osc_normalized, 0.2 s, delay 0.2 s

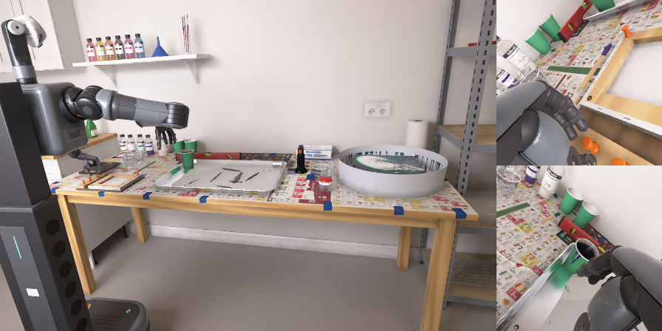R 537 -240 224, 0 2 -100, 100 2 0, 96, tips 17 -13 122, 29 104 124, 6 107 125, -18 107 121. L 567 231 56, 7 -3 -100, -82 57 -7, 27, tips 17 -25 123, 26 -69 124, 6 -68 124, -13 -40 66. Base. Camera -928 -974 603, 93 19 -31, 18 -98 -6

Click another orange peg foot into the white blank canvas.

[0.000, 0.000, 0.000, 0.000, 0.000, 0.000, -1.00, 0.000, 0.000, 0.000, 0.000, 0.000, 0.000, 0.000, 0.000, 0.000, 0.000, 0.000, 0.000, 0.000, -0.003, -0.022, 0.000, 0.000, 0.000, 0.44, 0.000, 0.000, 0.000, 0.000, 0.000, 0.000, 0.000, 0.000, 0.000, 0.000, 0.000, 0.000, 0.000, 0.000, 0.000]
